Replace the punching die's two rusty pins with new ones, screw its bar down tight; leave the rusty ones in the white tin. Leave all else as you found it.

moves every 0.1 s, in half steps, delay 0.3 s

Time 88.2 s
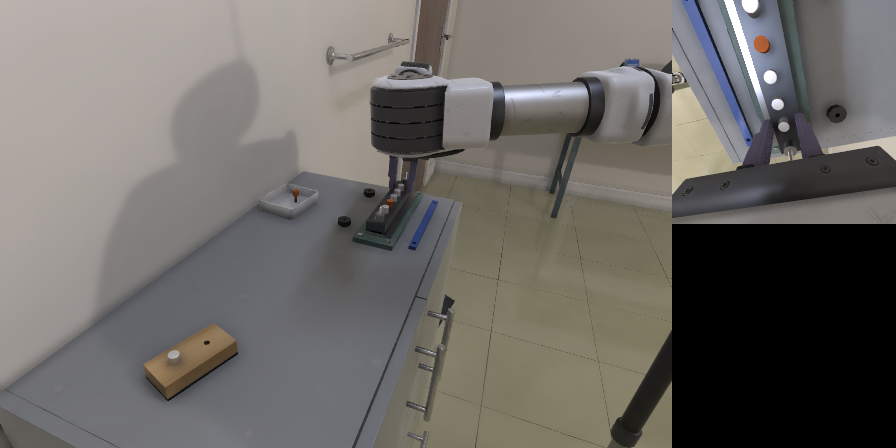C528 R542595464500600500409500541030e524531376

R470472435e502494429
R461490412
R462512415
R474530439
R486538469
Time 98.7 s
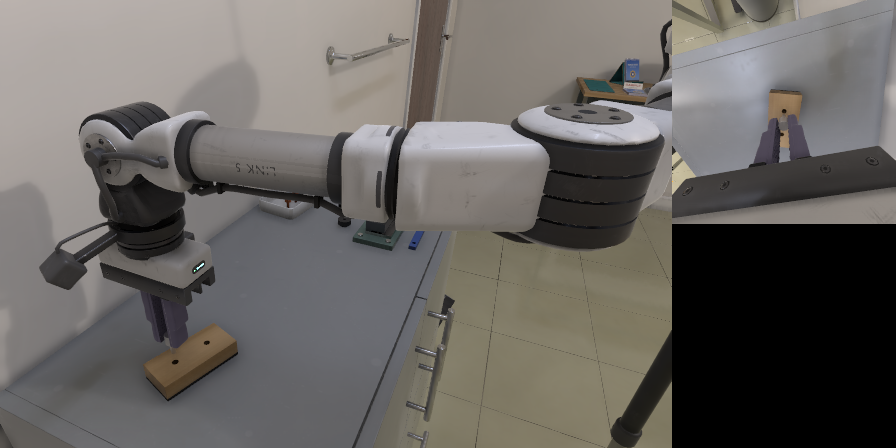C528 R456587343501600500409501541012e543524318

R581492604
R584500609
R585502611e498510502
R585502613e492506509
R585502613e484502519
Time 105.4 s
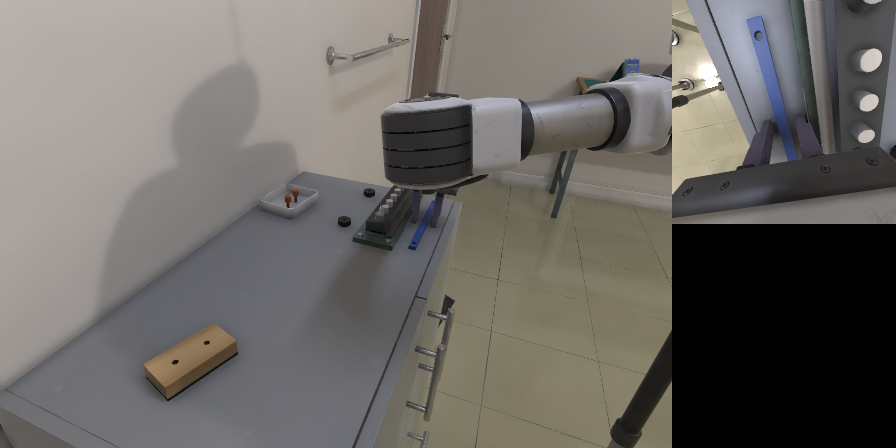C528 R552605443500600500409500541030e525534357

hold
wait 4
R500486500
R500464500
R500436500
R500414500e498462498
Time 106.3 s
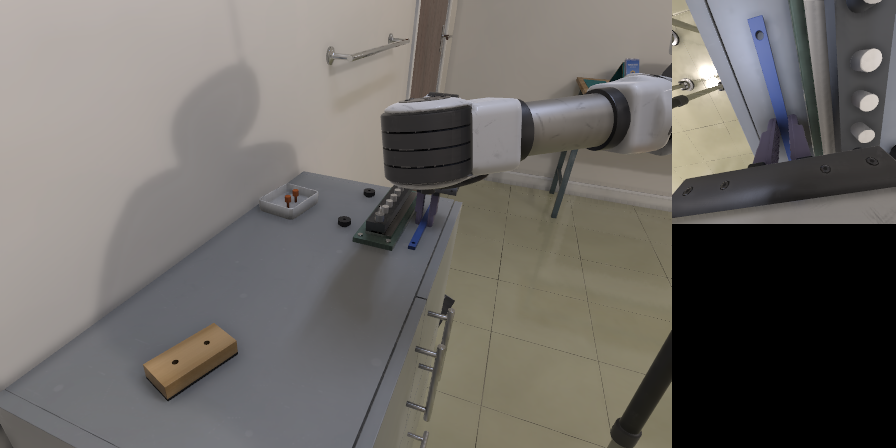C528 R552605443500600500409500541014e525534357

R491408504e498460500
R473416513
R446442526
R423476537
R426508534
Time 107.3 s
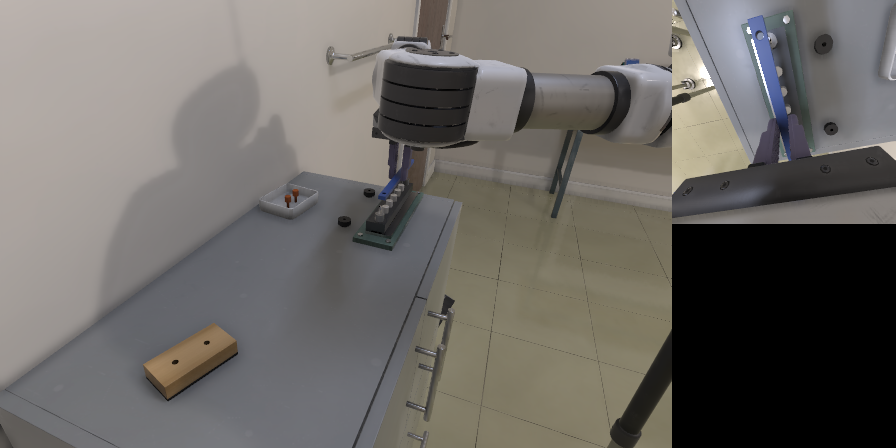C528 R536584451501600500409501541013e524523361

hold
R500506500
R500514500
R500518500
R502518500
R502520500
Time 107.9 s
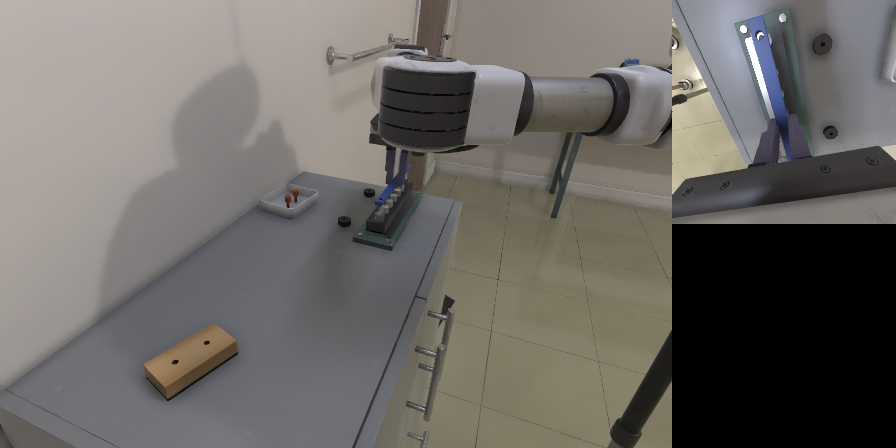C528 R535587451500600500409500541013e524525361

R500518500
hold
R500502500
hold
hold
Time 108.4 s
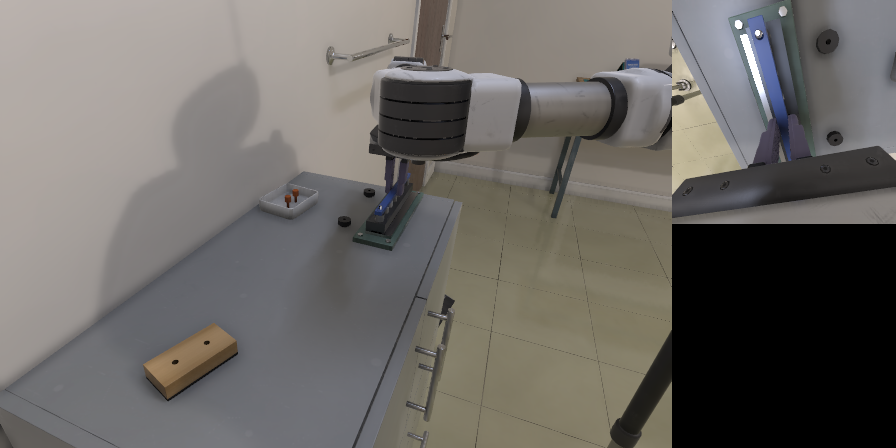C528 R536592451500600500409500541014e524527361

R500502500500500500517
hold
hold
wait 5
R500488498500500500516
R498468500
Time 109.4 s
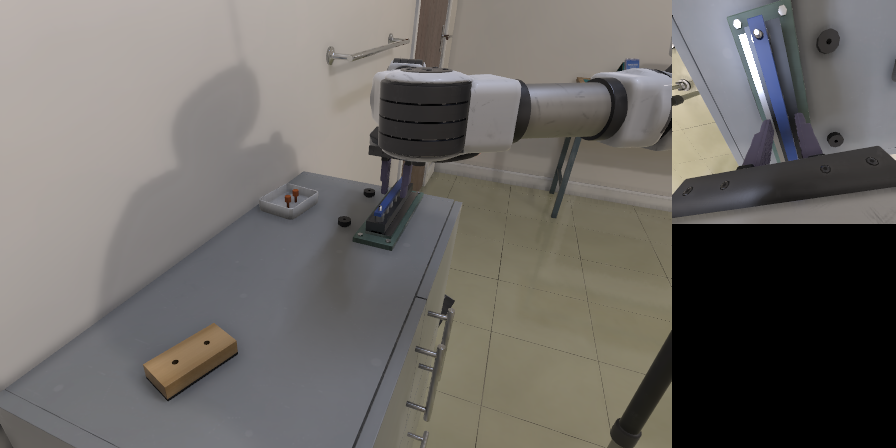C528 R536592451500600500409500541031e524527361

R491454496500478500500
R479452492500440500500e502486492
R468462487500408500500e503490484
R460478486500392500500
R458490483500386500500
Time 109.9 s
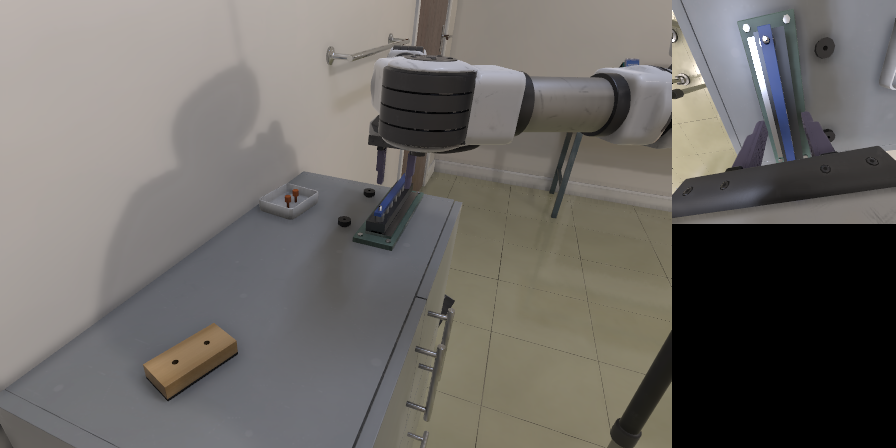C528 R534584450500600500403500523047e524524360

R458496483500384500500
R458500483500384500500
R458500483500384500500e503502486
R458502483500384500500e503504486
R458504483500384500500e503504486
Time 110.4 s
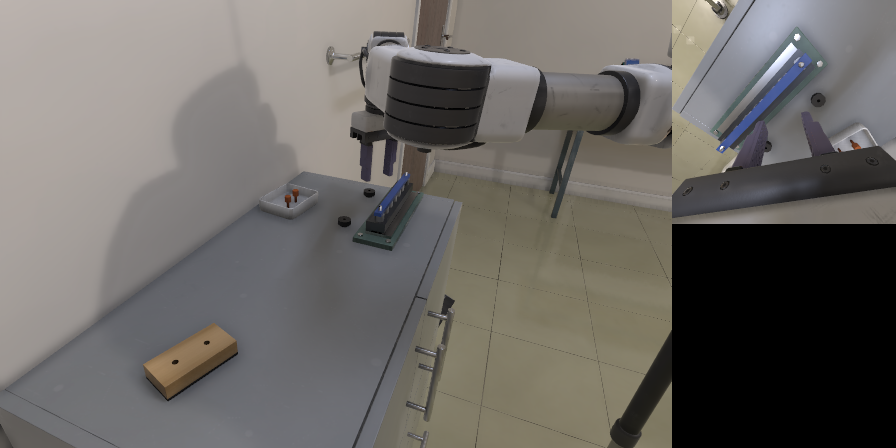C528 R524581446501600500422501437047e525522356

R460510484500384502500e502506488
R464518487500384502500e502510490
R470528488500384500500
R477536491500382500500
R487542495500396500500
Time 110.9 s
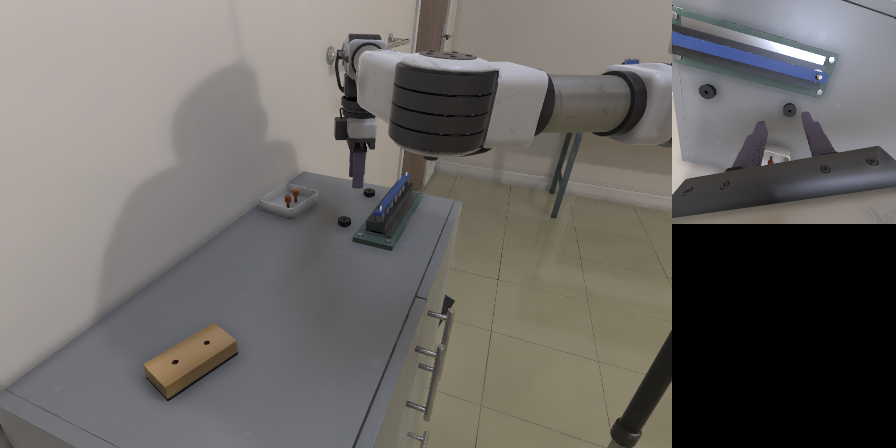C528 R513583441500600500526500403047e526523352

R496544499500418500500
R500536500500448500500
R500518500500476500500
hold
hold
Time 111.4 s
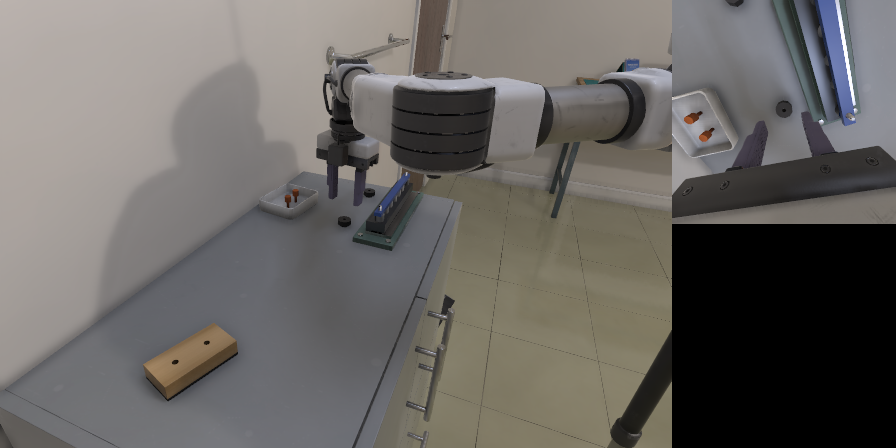C528 R509593440501600500587499450047e526527351

hold
R502514500
R500530500
R500540500
R500540500
R500536500
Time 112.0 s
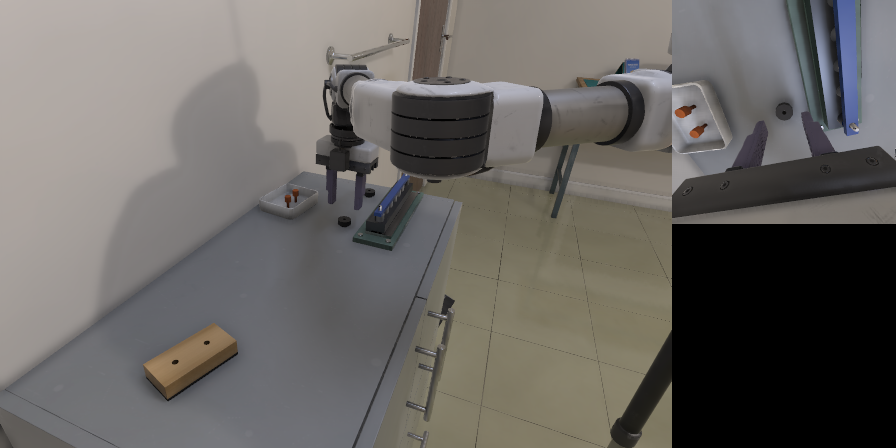C528 R510595440501600500589499455047e526528352

R500528500
R500516500
hold
hold
hold
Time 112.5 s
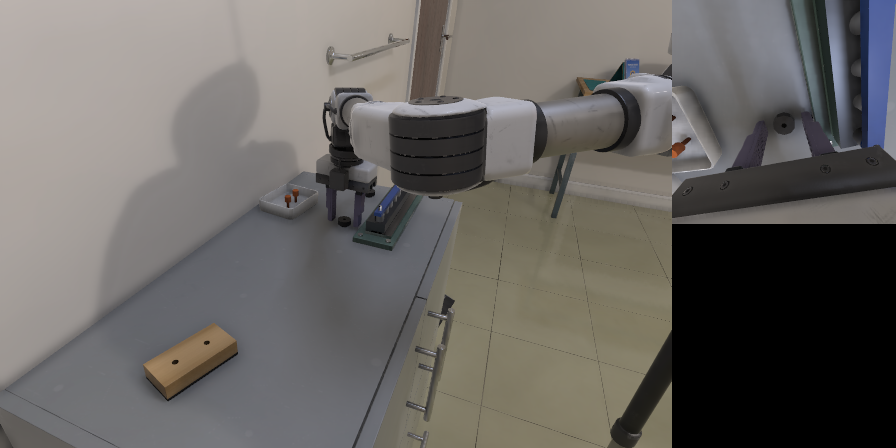C528 R510604440501600500589499455047e526533352

R498500500500500502460
R498500500500500502460
R500500500500500500460
hold
R500500500500500500469
hold
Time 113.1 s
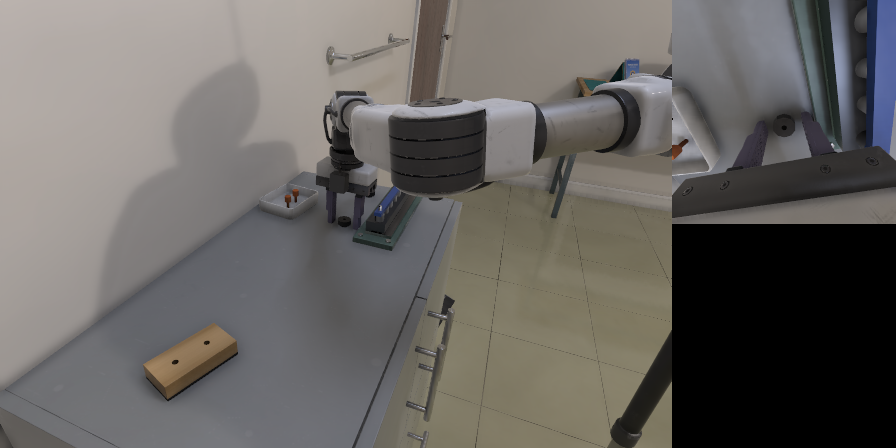C528 R510605440500600500589500455031e526533352

R500486500
R500462500
R500430500
R502400498
R515396489
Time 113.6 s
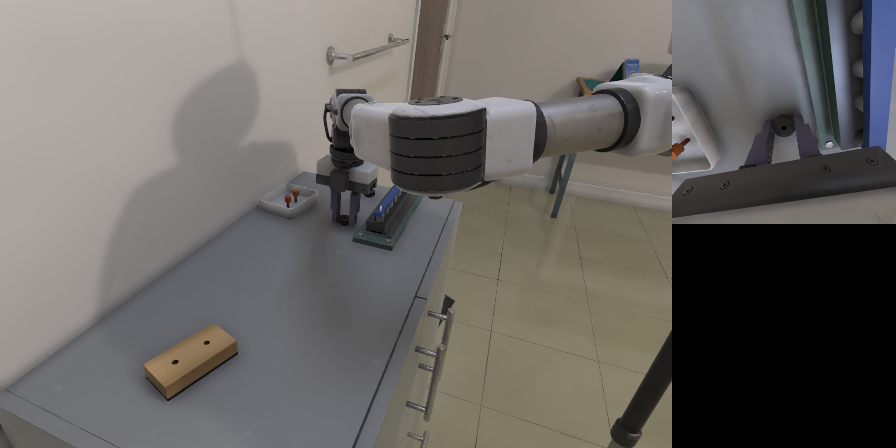C528 R510602440500600500589500455027e526531352

R536414473e509466467
R558450457e516484452
R574486446
R567518450
R539530471
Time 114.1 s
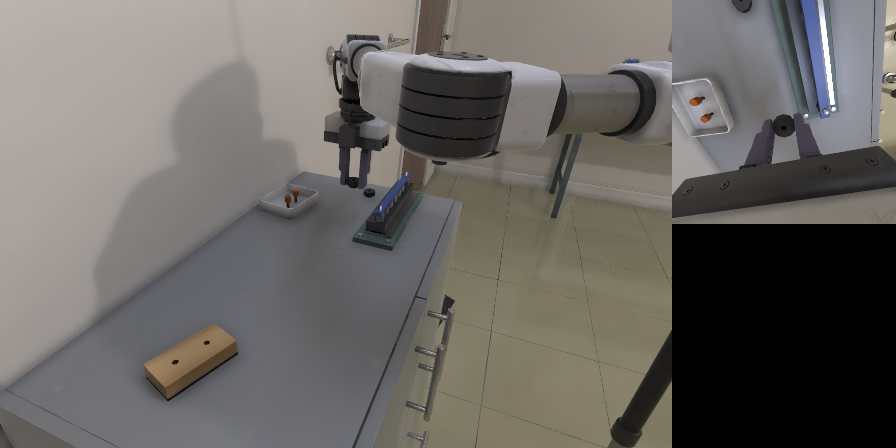C528 R514580436500600500589501455027e527522348

R517534489
R505520497
hold
hold
hold
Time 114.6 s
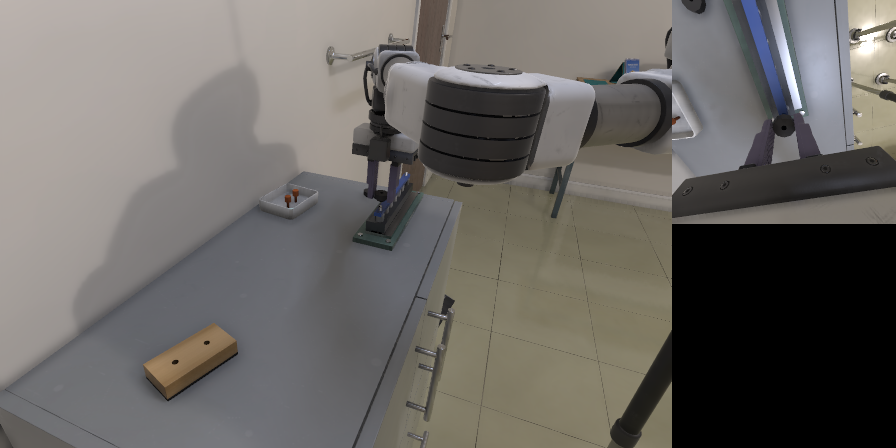C528 R526585428500600500589500455027e531524338

R500508500
R500516500
R500520500
R498516500
R500510500
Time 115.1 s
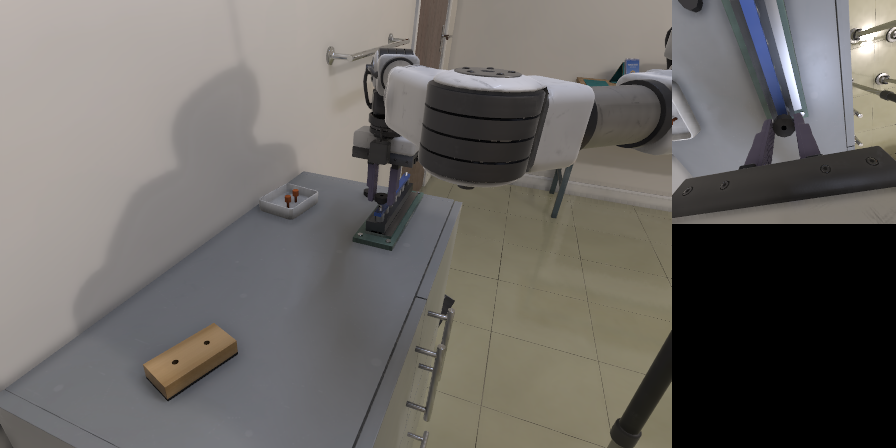C528 R526586428500600500589500455027e531524338

hold
hold
R500504500500550498500
R500504500500600498500
R500504500500624500500
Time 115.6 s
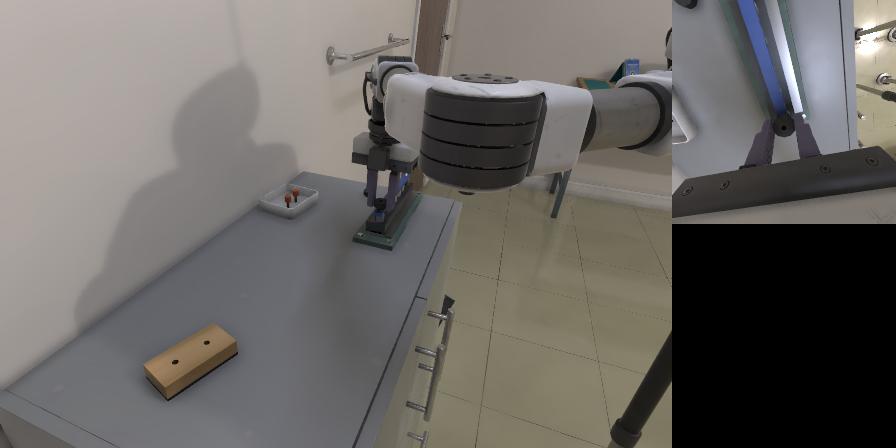C528 R526588428500600500589500455027e531525338

R500504500500626500500
R500504500500626500500
R500504500500626500500
R500504500500626500500
R500504500500626500500
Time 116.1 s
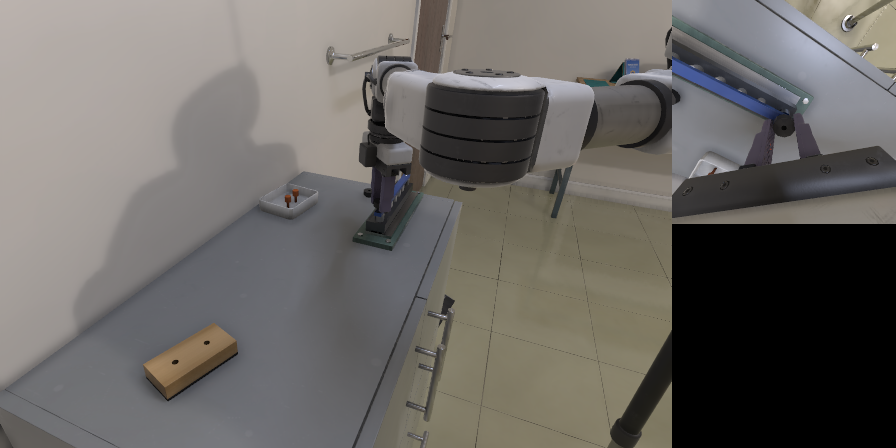C528 R526588428500600501521500402027e531524338

R500502500500626500500e500504502
R500502500500626500500
R500502500500626500500
R500502500500626500500
R500502500500624500500
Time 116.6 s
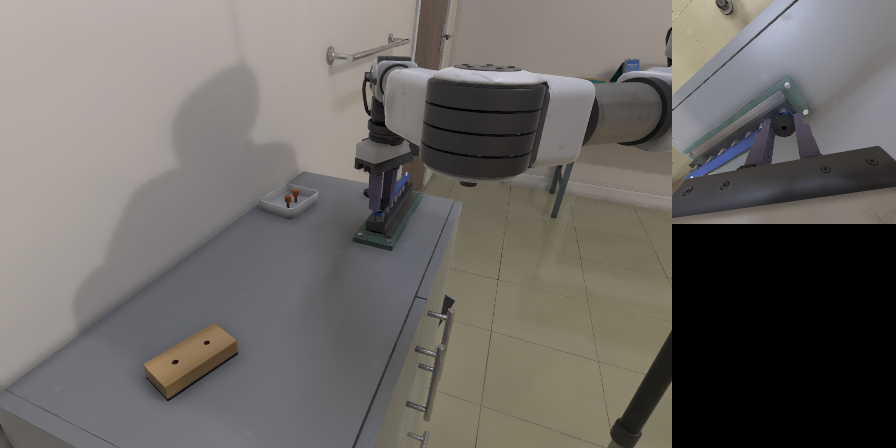C528 R526588428500600501414501449027e531523338

R500502500500624500500
R500502500500626500500
R500502500500626500500
R500502500500624500500e500504500
R500502500500624500500
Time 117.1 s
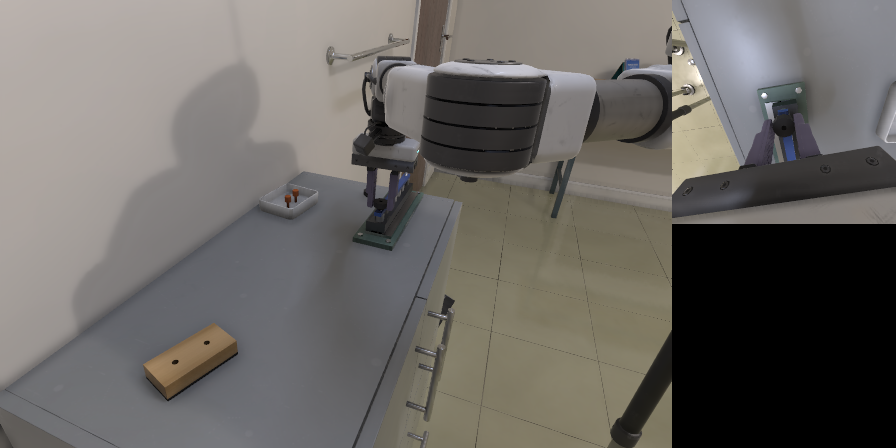C528 R526588428500600500411500545027e531522338

R500502500500626500500
R500500500500626500500
R500500500500624500500
R500500500500624500500
R500500500500624500500
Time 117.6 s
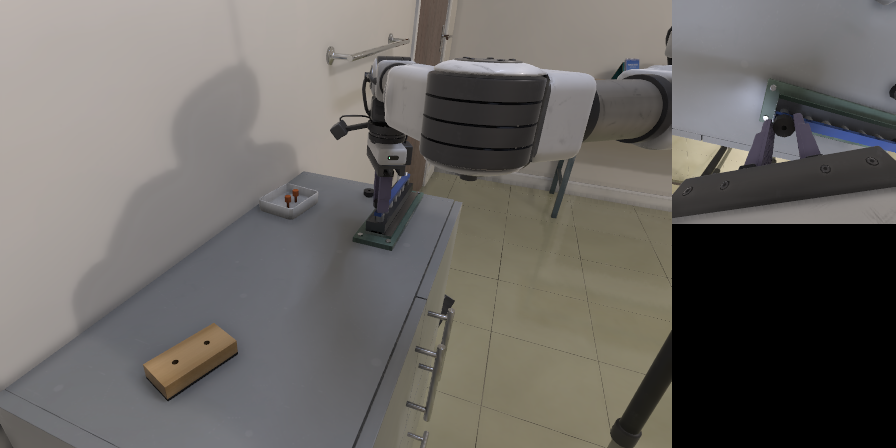C528 R526589428500600500514500599027e531521338

R500500500500618500510
R500500500500576500507
R500500500500530500500
hold
hold
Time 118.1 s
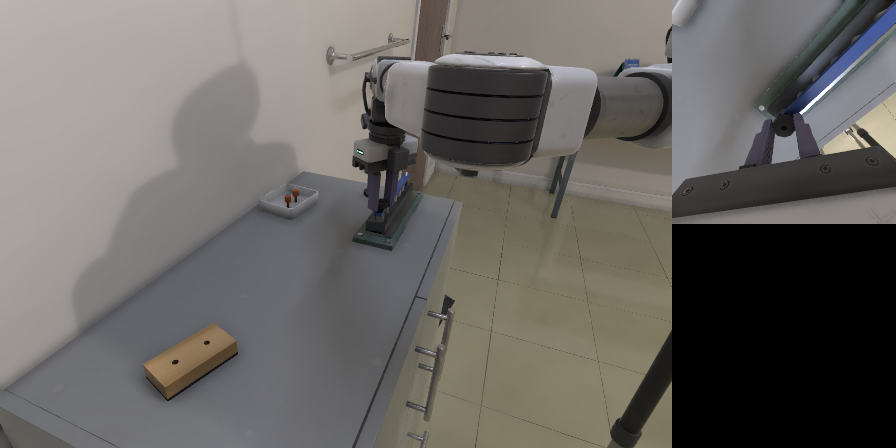C528 R526589428500600500590500543027e531520338

hold
R500500500500490500500
R500500500500450500500e500504502
R500500500500406500500
R500500500500380500500e500504502
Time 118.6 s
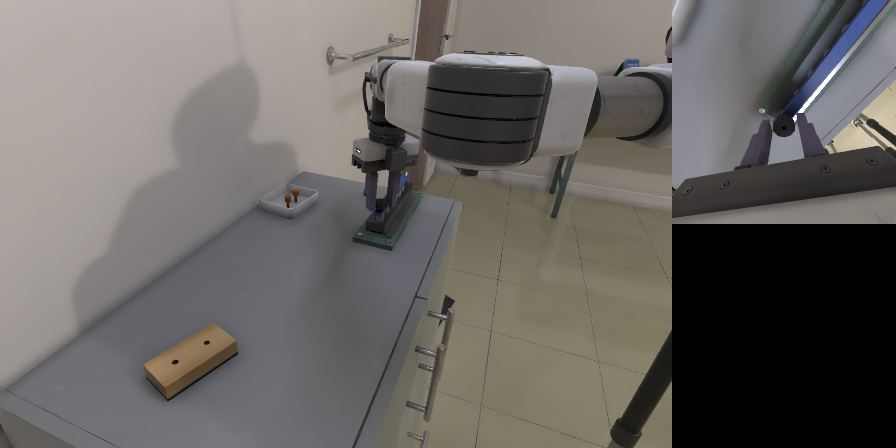C528 R526589428500600500591500541034e531520338

R500500500500376500500
R500500500500376500500
R500500500500376500500e500506500
R500500500500374500500
R500500500500374500500
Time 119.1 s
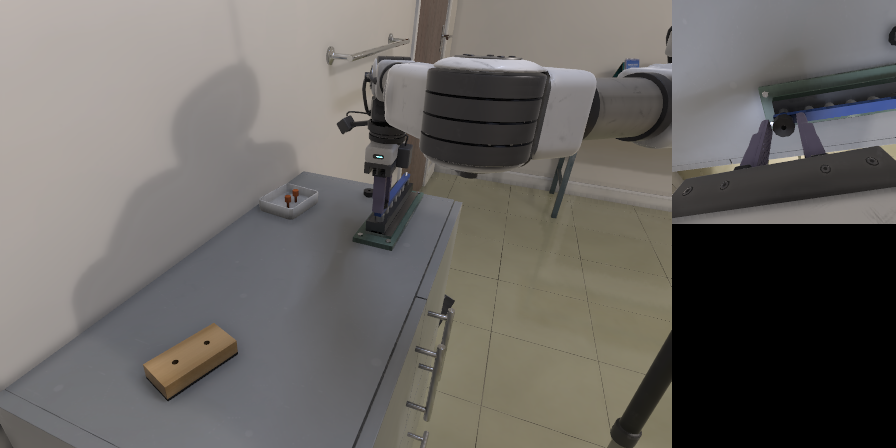C528 R526589428500600500514500599034e531521338

R500500500500376500500
R500500500500376500500e500506498
R500500500500374500500
R500500500500374500500
R500500500500376502500e500502502
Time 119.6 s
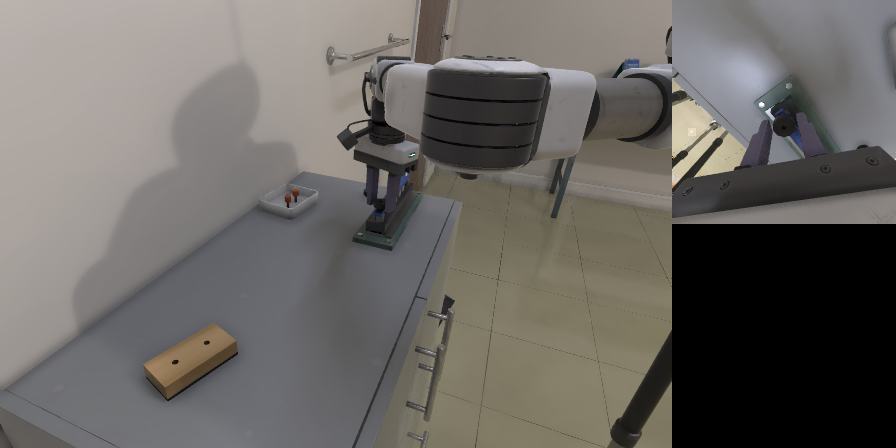C528 R526588428501600500416500555034e531522338

R500500500500376502500
R500500500500376500500
R500500500500376500500
R500500500500376500500e498512498
R500500500500374500500
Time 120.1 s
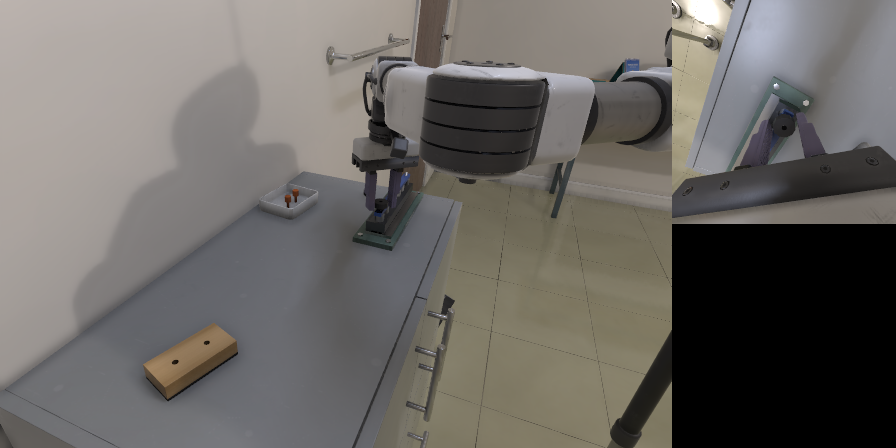C528 R526588428500600500414500448034e531522338

R500500500500374500500
R500502500500376500500
R500500500500376500500
R500500500500376500500e500506500
R500500500500376502500
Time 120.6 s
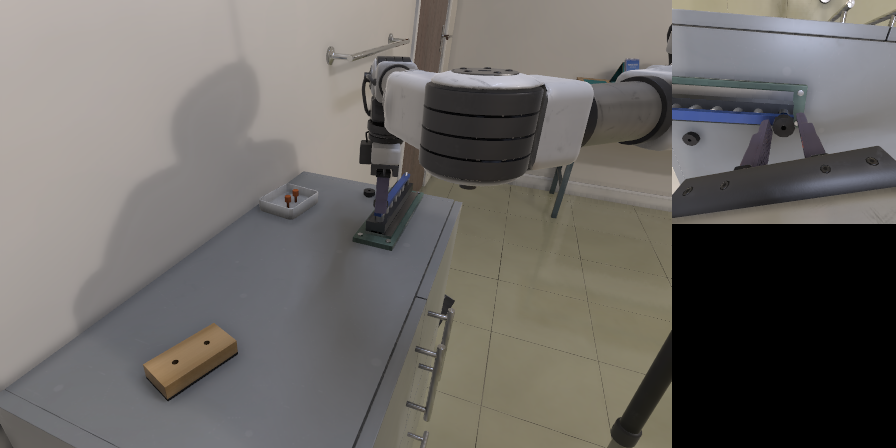C528 R526589428501600500510500400034e531524338

R500500500500384500466
R500498500500424500500
R500500500
hold
R500500500500500500500
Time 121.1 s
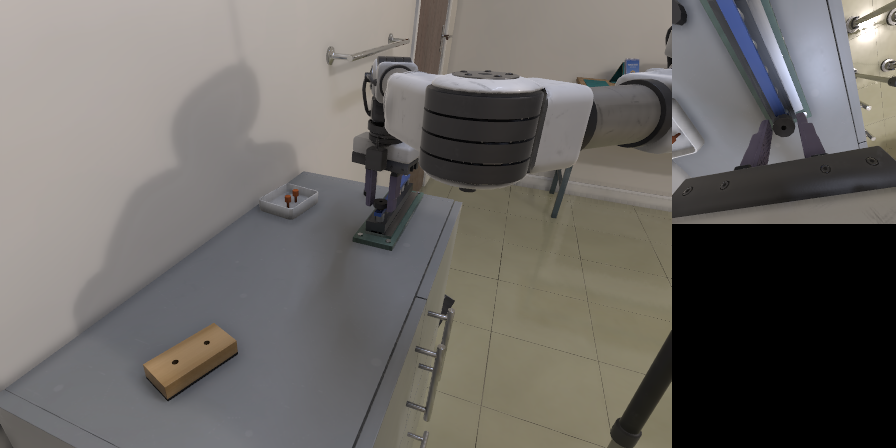C528 R526589428500600501587500450034e531524338

R500500500
R500500500500508500500
R500500500500550500500e498502502
R500500500500596500500
R500500500500620500500
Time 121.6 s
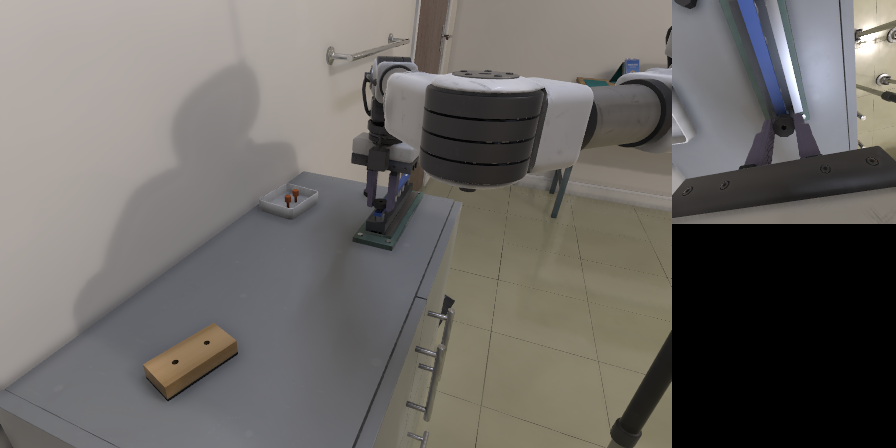C528 R526589428500600500589500455027e531524338

R500500500500624500500
R500500500500624500500
R500500500500624500500
R500500500500624500500e500504500
R500500500500626500500
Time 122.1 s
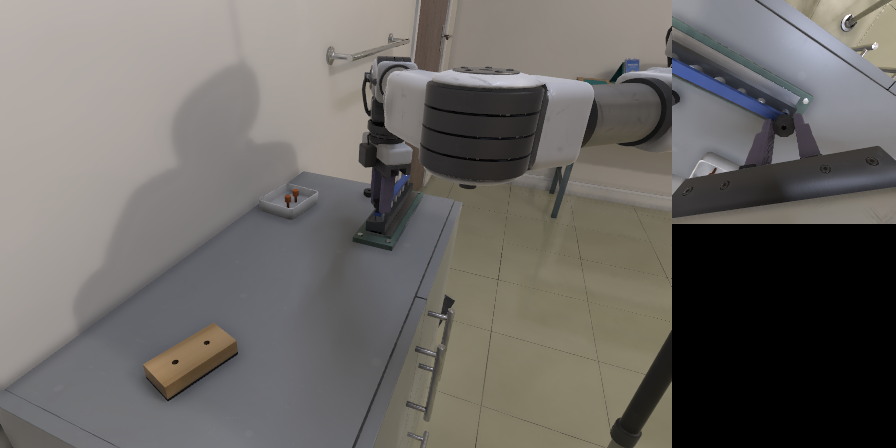C528 R525589428500600500520500402027e531524338

R500500500500626500500
R500500500500624500500
R500500500500624500500
R500500500500624500500
R500500500500626500500
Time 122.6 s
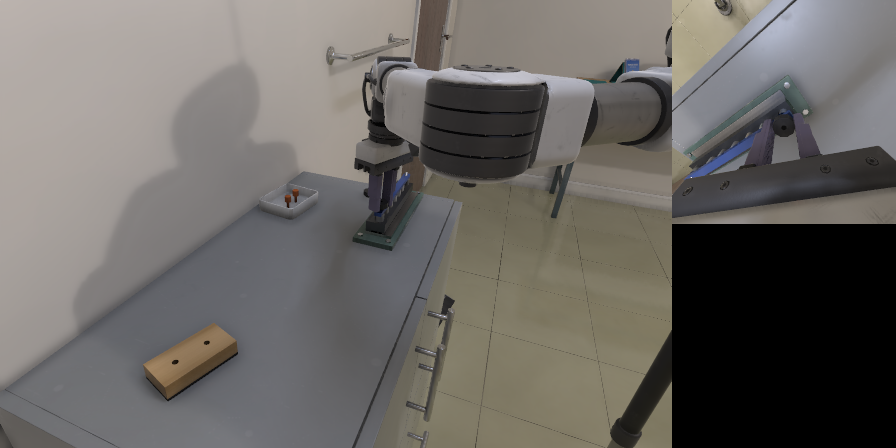C528 R526589428500600500420500440027e531523338

R500500500500626500500
R500500500500624500500
R500500500500624500500e500502500
R500500500500626500500
R500500500500626500500
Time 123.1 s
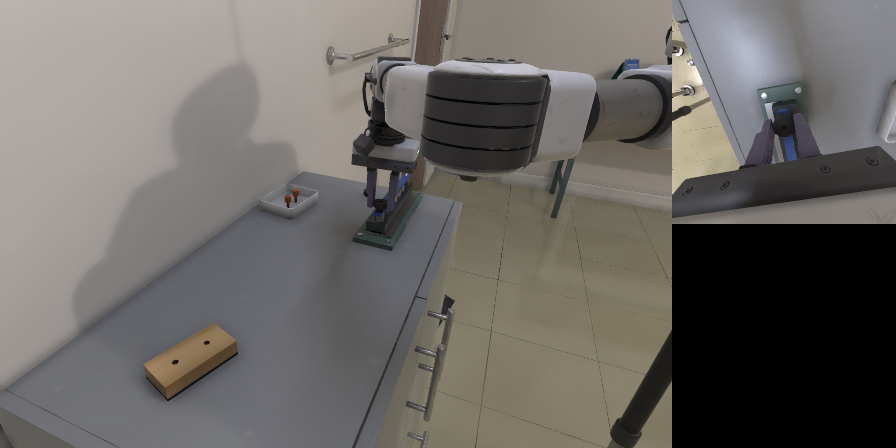C528 R526589428500600501417500555027e531521338

R500500500500624500500
R500500500500624500500
R500500500500624500500
R500500500500626500500
R500500500500626500500
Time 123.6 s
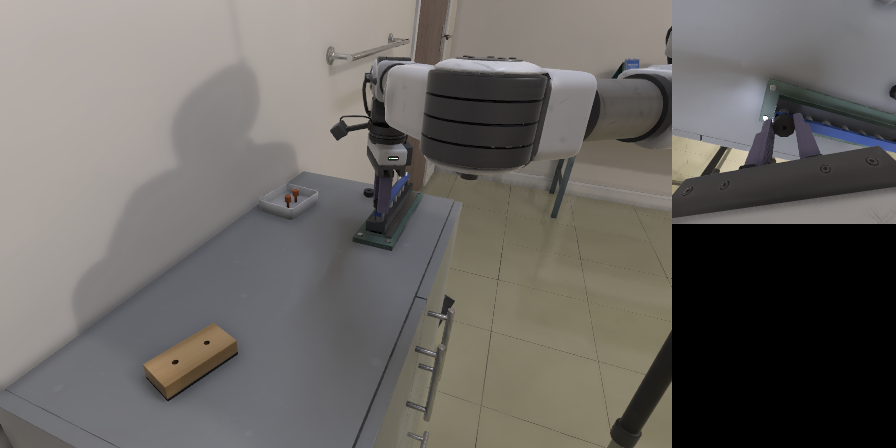C528 R526589428500600500513499599027e531521338

R500500500500616500510
R500500500500574500507
R500500500500530500500
hold
hold
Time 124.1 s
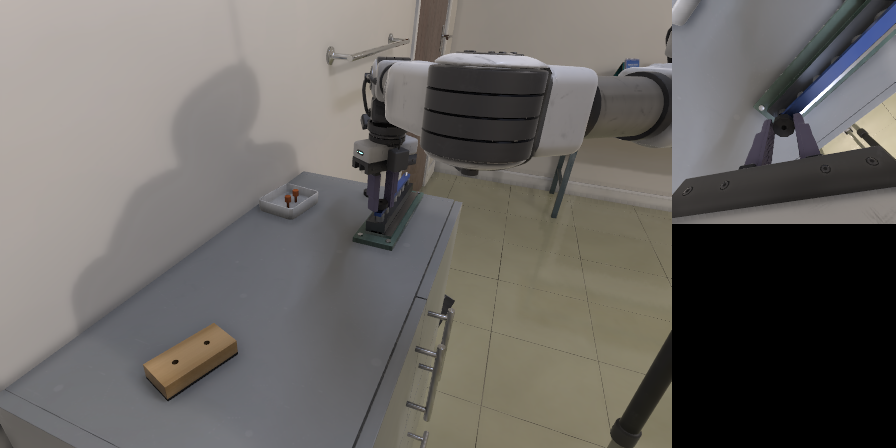C528 R526589428500600500590499543027e531520338

hold
R500500500500450500500e500506502
R500500500500400500500
R500500500500376500500
R500500500500376500500e500506500
R500500500500376500500
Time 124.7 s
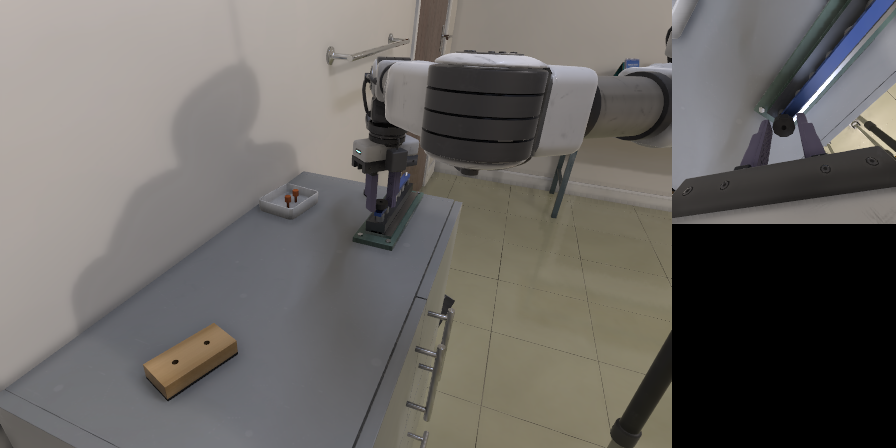C528 R526589428500600500579499561034e531521338

R498500500500376500500
R500500500500374500500
R500500500500374500500e500506500
R500500500500376500500
R500500500500376500500
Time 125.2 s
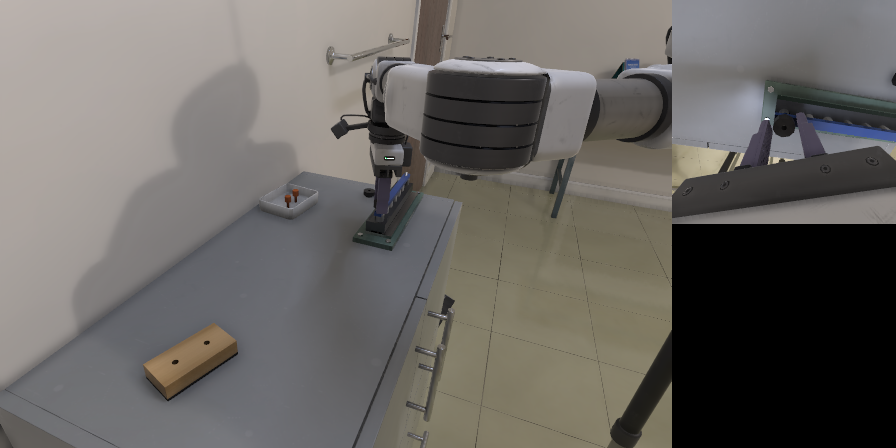C528 R526589428500600500491500600034e531521338

R500500500500376500500e500506502
R500500500500376500500
R500500500500374500500
R500500500500374500500
R500500500500376500500e500504498
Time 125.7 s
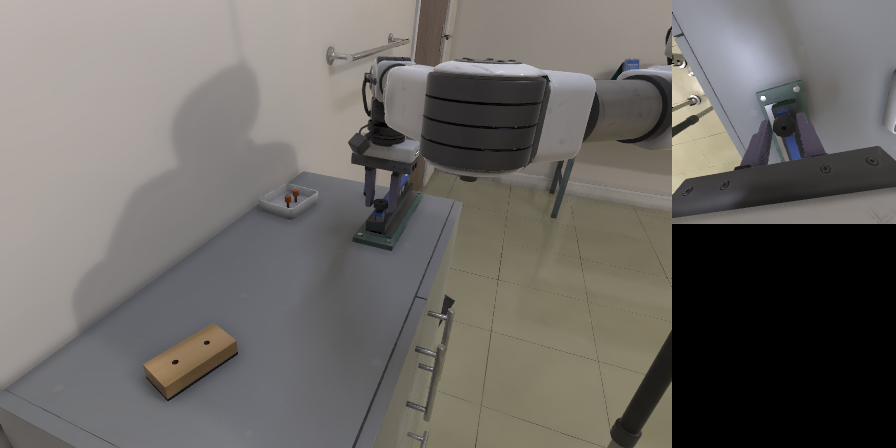C528 R526589428500600500406500535034e531522338

R500500500500376500500
R500500500500376500500
R500500500500376500500e500506500
R500500500500374500500
R500500500500374500500
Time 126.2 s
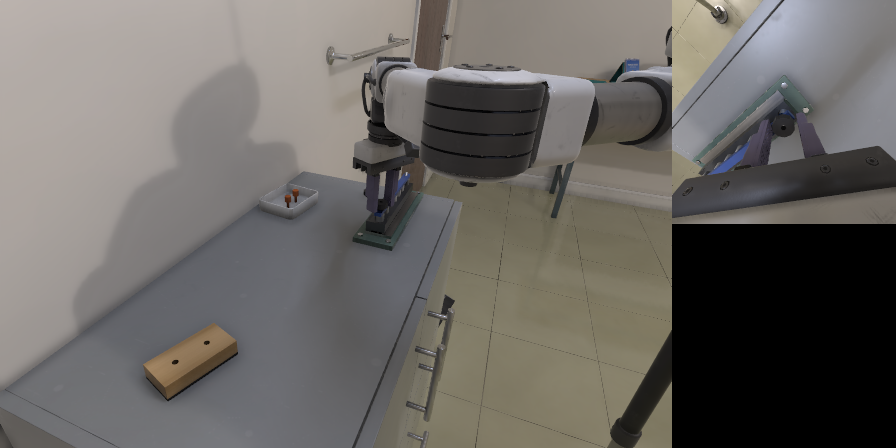C528 R525589428501600500436501423034e531523338

R500500500498376500500e498506502
R500500500498376500500
R500500500500376502500
R500500500500384502466e500504500
R502500500500424500500
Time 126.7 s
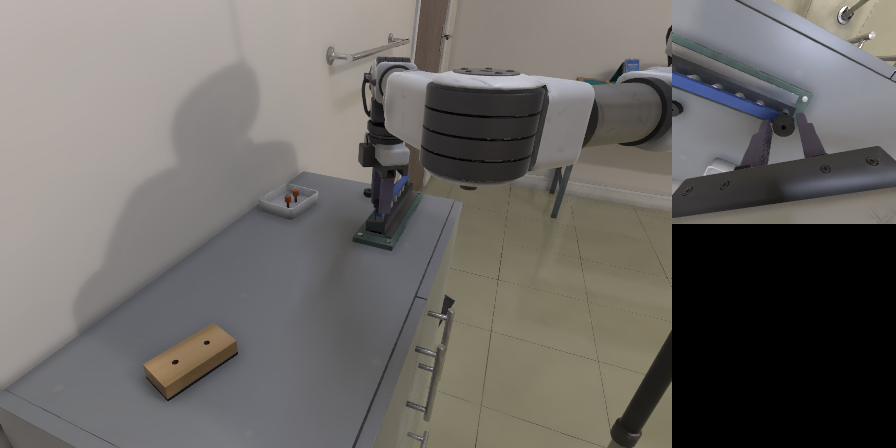C528 R525589428501600500542500409034e531525338

hold
R500500500
R500500500500500500500
hold
R500500500500508500500
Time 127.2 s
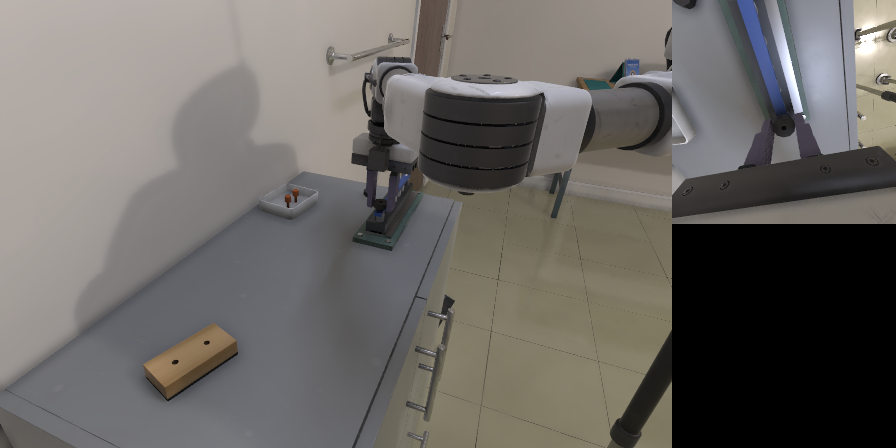C528 R526589428500600500589500455027e531525338

R500500500500550500500
R500500500500596500500
R500500500500620500500
R500500500500624500500
R500500500500624500500
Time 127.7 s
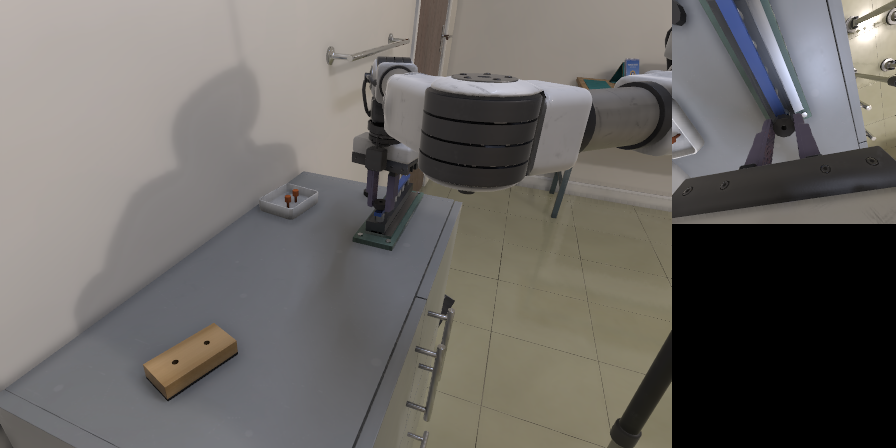C528 R526589428500600500569500428026e531525338

R500500500500624500500
R500500500500624500500
R500500500500626500500
R500500500500626500500
R500500500500624500500e500504500
